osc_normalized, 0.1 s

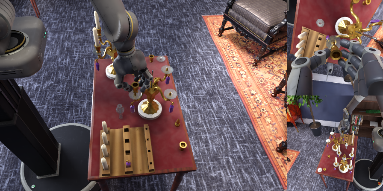R 496 -140 286, 14 5 -99, 95 27 15, 24, tips 0 -23 175, 30 20 177, 0 24 179, -30 19 177. Base. Camera 421 -699 917, 12 62 -78, 98 -17 2

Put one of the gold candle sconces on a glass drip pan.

[-0.005, 0.012, -0.023, 0.001, -0.006, -0.007, 0.88, 0.000, 0.000, 0.000, 0.000, 0.000, 0.000, 0.000, 0.000, 0.000, 0.000, 0.000, 0.000, 0.000, 0.000, 0.000]
